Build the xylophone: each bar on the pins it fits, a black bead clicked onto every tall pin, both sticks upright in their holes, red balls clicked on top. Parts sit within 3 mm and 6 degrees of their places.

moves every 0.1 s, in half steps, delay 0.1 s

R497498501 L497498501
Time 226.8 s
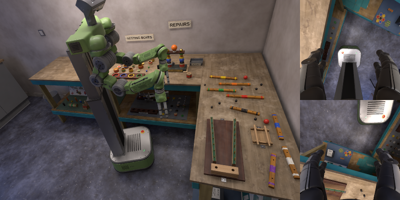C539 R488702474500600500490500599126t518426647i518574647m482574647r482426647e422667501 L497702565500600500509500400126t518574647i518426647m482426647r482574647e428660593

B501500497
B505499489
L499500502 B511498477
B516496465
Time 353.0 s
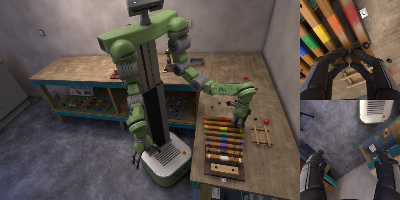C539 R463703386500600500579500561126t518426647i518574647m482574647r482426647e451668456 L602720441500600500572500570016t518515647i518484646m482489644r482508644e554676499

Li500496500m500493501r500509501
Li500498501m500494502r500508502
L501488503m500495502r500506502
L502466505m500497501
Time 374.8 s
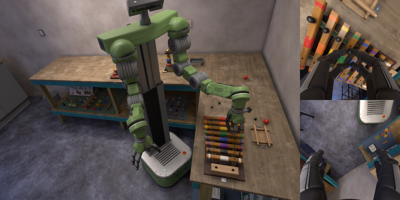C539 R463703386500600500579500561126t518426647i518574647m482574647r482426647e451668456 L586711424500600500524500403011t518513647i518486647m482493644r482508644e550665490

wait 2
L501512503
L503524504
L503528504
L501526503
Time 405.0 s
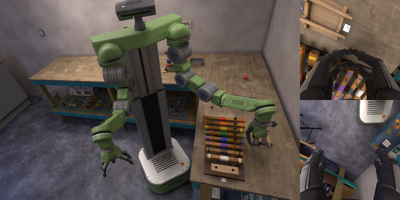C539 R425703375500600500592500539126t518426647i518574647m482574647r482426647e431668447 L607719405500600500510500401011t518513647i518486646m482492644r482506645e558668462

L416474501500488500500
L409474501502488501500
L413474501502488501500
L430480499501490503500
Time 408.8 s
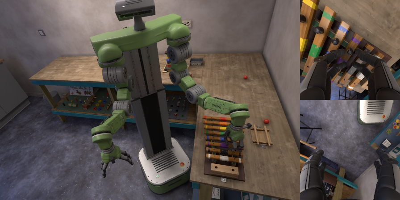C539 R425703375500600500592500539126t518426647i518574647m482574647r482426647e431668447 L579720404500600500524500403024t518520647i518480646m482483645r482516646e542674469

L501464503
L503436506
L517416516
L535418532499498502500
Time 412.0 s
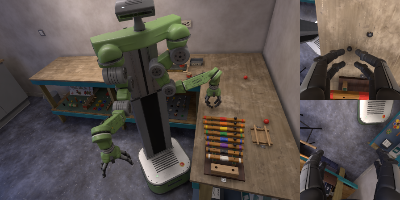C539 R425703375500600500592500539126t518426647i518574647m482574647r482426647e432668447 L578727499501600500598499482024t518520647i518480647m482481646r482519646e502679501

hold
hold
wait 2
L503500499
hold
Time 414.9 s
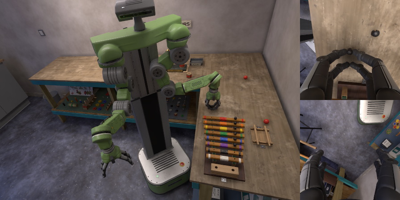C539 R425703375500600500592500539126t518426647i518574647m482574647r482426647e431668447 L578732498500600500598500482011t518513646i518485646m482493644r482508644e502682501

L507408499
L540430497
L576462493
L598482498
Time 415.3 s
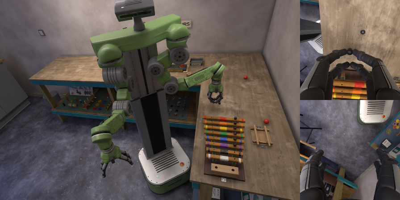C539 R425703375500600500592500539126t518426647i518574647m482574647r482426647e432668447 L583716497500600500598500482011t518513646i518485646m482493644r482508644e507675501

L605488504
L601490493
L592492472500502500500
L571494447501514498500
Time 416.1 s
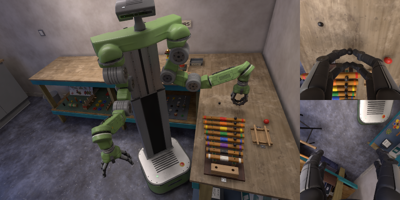C539 R425703375500600500592500539126t518426647i518574647m482574647r482426647e432668447 L615712478499600501593501463011t518513646i518485646m482493644r482508644e543672496

L497498394498534499500
L488500394498534499500
L481498395498532499500
L474498396498530499500
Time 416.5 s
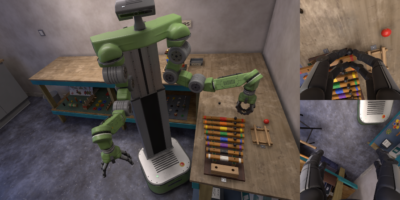C539 R425703375500600500592500539126t518426647i518574647m482574647r482426647e432668447 L614712456499600502581502441011t518513646i518485646m482493644r482508644e548669489

L469498397498530499500
L463498399498528499500
L458498401497526501500
L453498405497526501500
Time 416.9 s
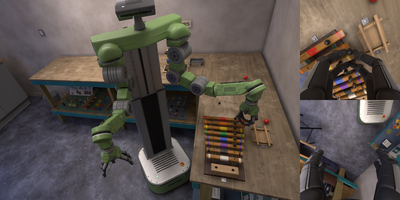C539 R425703375500600500592500539126t518426647i518574647m482574647r482426647e432668447 L607712433500600502566502425011t518513646i518485646m482493644r482508644e550668480

L450498407498526499500
L447498408498526499500
L443498411497524501500
L440496413497524501500
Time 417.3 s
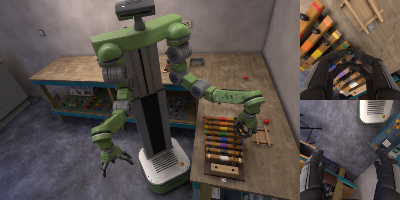C539 R425703375500600500592500539126t518426647i518574647m482574647r482426647e432668447 L596712413500600502551502414011t518512646i518485646m482493644r482508644e549667471

L436496416497524501500
L433496417496524500500
L433498421496522500500
L440498434497518501500
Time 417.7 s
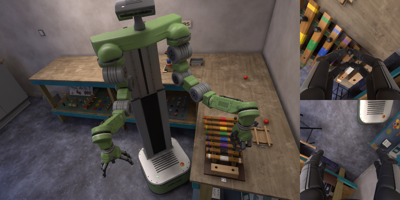C539 R425703375500600500592500539126t518426647i518574647m482574647r482426647e432668447 L583711394500600501535501406011t518512646i518485646m482493644r482508644e547666461

L449498450497516501500
L467498469498512499500
L480498482
L490498493499502502500
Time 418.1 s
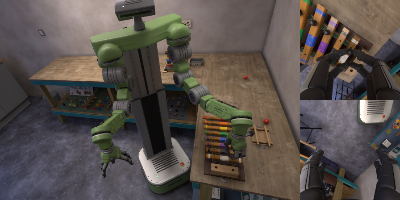C539 R425703375500600500592500539126t518426647i518574647m482574647r482426647e432668447 L573711384500600500525500403011t518512646i518485646m482493644r482508644e544664454

hold
hold
hold
hold
L500496504
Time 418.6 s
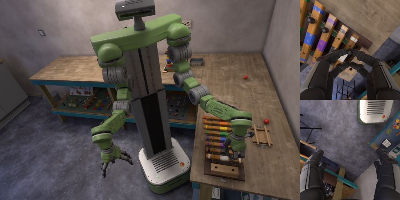C539 R425703375500600500592500539126t518426647i518574647m482574647r482426647e432668447 L572711383499600500524500403011t518512646i518485646m482493644r482508644e544664453

hold
hold
hold
hold
hold
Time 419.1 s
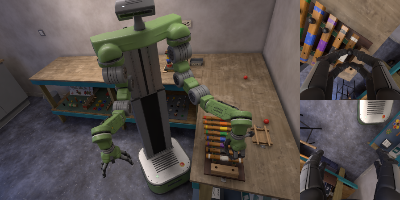C539 R425703375500600500592500539126t518426647i518574647m482574647r482426647e432668447 L572711384499600500524500403011t518512646i518485646m482493644r482508644e544664454

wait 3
L504502502
L504506502
L504512502
L501518503499500497500
L501524503
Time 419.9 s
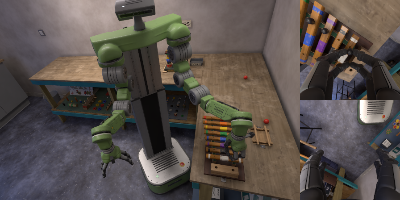C539 R425703375500600500592500539126t518426647i518574647m482574647r482426647e432668447 L573713384499600500524500403011t518512646i518485646m482493644r482508644e544665453

L498526504
L499522502
L499516502
hold
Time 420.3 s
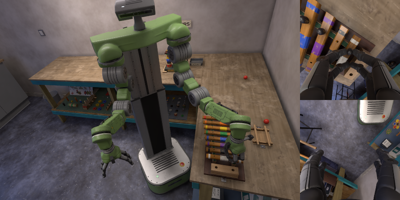C539 R425703375500600500592500539126t518426647i518574647m482574647r482426647e432668447 L573718384500600500524500403011t518512646i518485646m482493644r482508644e543668454

L501502503
hold
hold
L499500502t500496498i500506498
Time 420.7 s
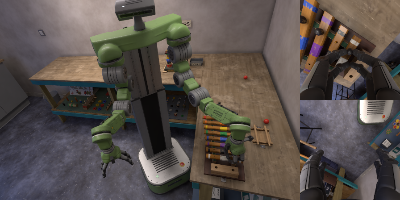C539 R425703375500600500592500539126t518426647i518574647m482574647r482426647e432668447 L573719384500600500524500403011t518512646i518485646m482493644r482508644e543668454

L499504502t500499500i500502500
Lt500501500i500499500m500499500r500501500
Lt500501500i500499500m500498500r500502500
Lt500502500i500498500m500497500r500503500
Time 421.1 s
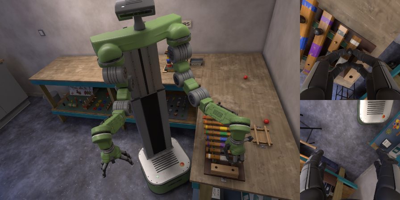C539 R425703375500600500592500539126t518426647i518574647m482574647r482426647e432668447 L573720384500600500524500403013t518513647i518485647m482492644r482508644e543669454

Lt500502500i500498500m500497500r500503500
Lt500505500i500495500m500494501r500506501
Lt500505500i500497500m500492502r500508502
Lm500493502r500507502
Lm500495502
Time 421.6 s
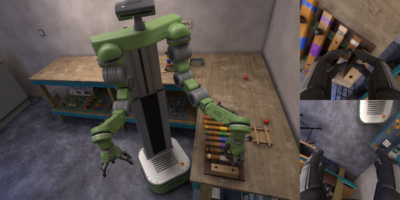C539 R425703375500600500592500539126t518426647i518574647m482574647r482426647e431668447 L573720384500600500524500403023t518519647i518480647m482486645r482514645e543669454

L501488503m500497501r500503501
L503462504
L514442512500498500500
L540440531500494500500m500499500r500501500
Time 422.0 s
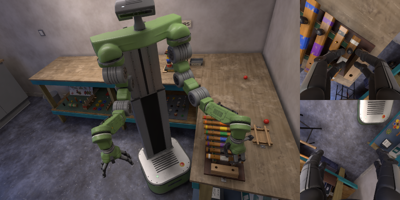C539 R425703375500600500592500539126t518426647i518574647m482574647r482426647e432668447 L573716384501600500524500403024t518520647i518480647m482481647r482519647e543667454

L567454549499492502500
L583480562499490502500
L588502569502488501500
L585514575503486499500
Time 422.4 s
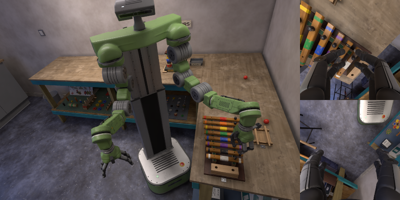C539 R425703375500600500592500539126t518426647i518574647m482574647r482426647e432668447 L586707393500600499530499405024t518520647i518480647m482480647r482520647e548663458

L578514580501488498500
L569514587500488500500
L563514590500488500500
L558514595501486498500
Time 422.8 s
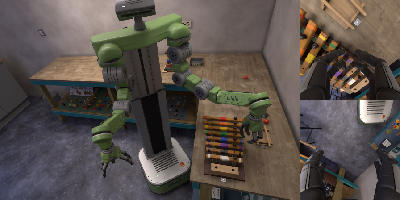C539 R425703375500600500592500539126t518426647i518574647m482574647r482426647e432668447 L603710409499600499539500408024t518520647i518480647m482480647r482520647e554665466

L552516598501486498500
L544514600501488498500
L535514605503488499500
L527514607503488499500
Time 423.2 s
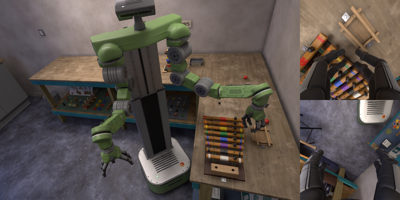C539 R425703375500600500592500539126t518426647i518574647m482574647r482426647e431668447 L615714430500600499547499412024t518520647i518480647m482480647r482520647e555668476

L516516610500488500500
L507514610500486500500
L498514610502486501500
L489514610503488499500
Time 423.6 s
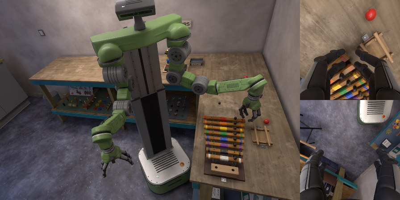C539 R425703375500600500592500539126t518426647i518574647m482574647r482426647e431668447 L619717453500600499556499417024t518520647i518480647m482480647r482520647e552671487

L478516609503488499500
L469516606502486501500
L459516603500486500500
L449518600502486501500e436504527
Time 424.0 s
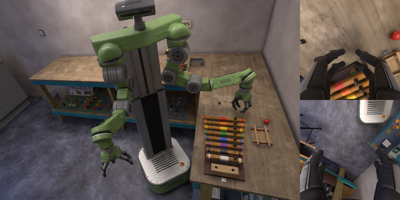C539 R425703375500600500592500539126t518426647i518574647m482574647r482426647e432668447 L616721477500600499564499423024t518520647i518480647m482480647r482520647e542674496

L440518595502486501500e432502521
L433516587502486501500e428504512
L431516579502486501500e429504505
L437514564502488501500e437500498
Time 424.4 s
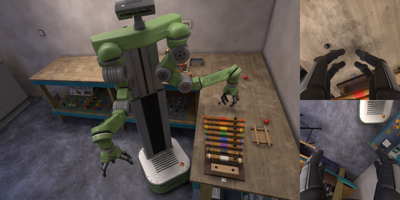C539 R425703375500600500592500539126t518426647i518574647m482574647r482426647e432668447 L604724497500600499571499430024t518520647i518480647m482480647r482520647e528675500

L448512547502492501500e451500494
L466508530502494501500e469500495
L481504515e484498496
Le494498499
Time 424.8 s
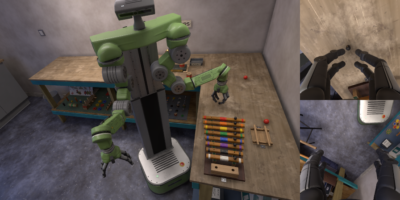C539 R425703375500600500592500539126t518426647i518574647m482574647r482426647e432668447 L593727508501600499576499435024t518520647i518480647m482480647r482520647e517676500

hold
hold
L499500502
hold
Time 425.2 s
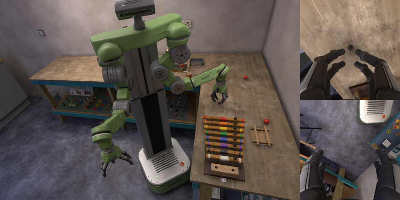C539 R425703375500600500592500539126t518426647i518574647m482574647r482426647e432668447 L592727508500600500576500435024t518520647i518480647m482480647r482520647e516675499

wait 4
L500518500e500518500
L500534500t500497500i500504500m500503500r500497500e500522500
L501540498t500494500i500506500m500505500r500495500
L501534498m500505500r500495500
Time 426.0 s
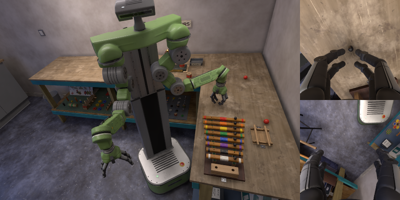C539 R425703375500600500592500540126t518426647i518574647m482574647r482426647e432668447 L592731508500600500576500435023t518519647i518481647m482481647r482519647e516678499

L500522500t500494500i500506500m500505500r500495500
Lt500495500i500505500m500505500r500495500
Lt500497498i500505498m500504498r500496498
Lt500495497i500508496m500506497r500494497
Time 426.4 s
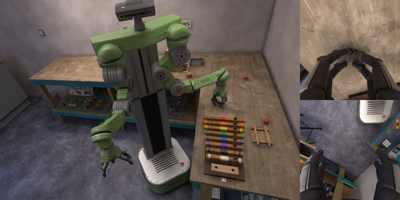C539 R425703375500600500592500539126t518426647i518574647m482574647r482426647e432668447 L592735508500600500576500435012t518514647i518486647m482487647r482513647e516680500

hold
Lt500493498i500510497m500505499r500495499
hold
hold
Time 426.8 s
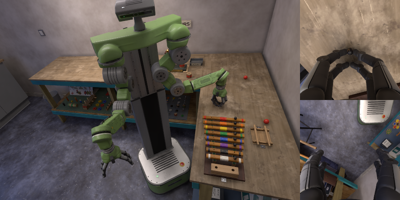C539 R425703375500600500592500539126t518426647i518574647m482574647r482426647e431668447 L592735508500600500576500435011t518513647i518486646m482493644r482507644e516680499

L504474497
L509448491500502500500
L525440479500510500500
L538450463499520502500
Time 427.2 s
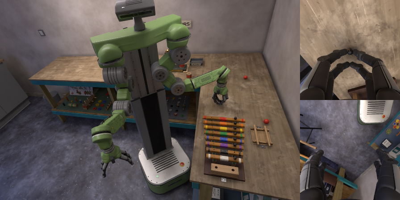C539 R425703375500600500592500539126t518426647i518574647m482574647r482426647e431668447 L593728506500600500575500434011t518513647i518486647m482493645r482507645e517678500

L551462450500530500500
L558476442500536500500
L558484429500538500500
L555488418498538499500
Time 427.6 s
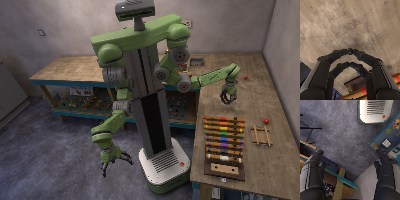C539 R425703375500600500592500539126t518426647i518574647m482574647r482426647e431668447 L604721495500600501558501419011t518513647i518487647m482493645r482507645e528674500

L548488410498540499500
L539490405498540499500
L529490402498538499500
L520490399498538499500
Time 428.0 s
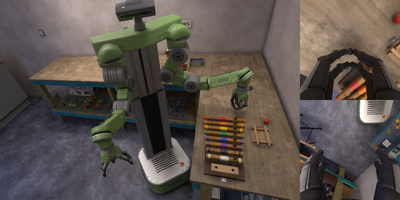C539 R425703375500600500592500539126t518426647i518574647m482574647r482426647e432668447 L614719475499600501533501405011t518513647i518487647m482493645r482507645e541672496

L510488396496540498500
L502488394496540498500
L490490395498538499500
L478490396498538499500
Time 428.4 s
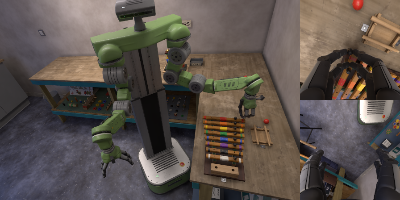C539 R425703375500600500592500539126t518426647i518574647m482574647r482426647e432668447 L616717452500600501504501400011t518513647i518487647m482493645r482507645e548669488

L468490399498540499500
L460488401497538501500
L450488406497538501500
L444490409498538499500
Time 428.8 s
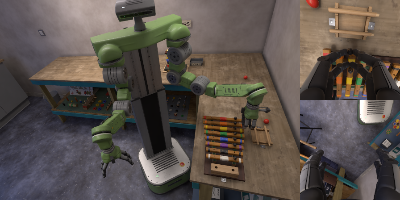C539 R425703375500600500592500539126t518426647i518574647m482574647r482426647e432668447 L609715430500600501476501403011t518513647i518487647m482493645r482507645e551667479

L437490414498538499500
L428488419497540501500
L422488425497540501500
L419488432499538502500
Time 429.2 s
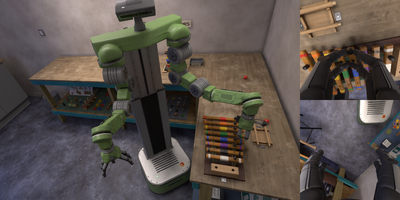C539 R425703375500600500592500539126t518426647i518574647m482574647r482426647e431668447 L594713411500600500448500414011t518513647i518487647m482493645r482507645e548665472

L424490443500532500500
L437492457498526499500
L458494473497518501500
L475496487499510502500
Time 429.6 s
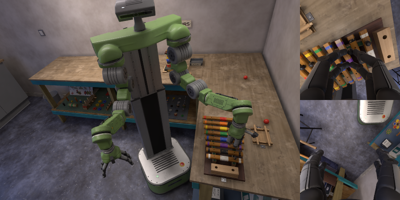C539 R425703375500600500592500539126t518426647i518574647m482574647r482426647e432668447 L579711400501600500430501428011t518513647i518487647m482493645r482507645e543664467

L488498496
L497498501499502502500
hold
hold
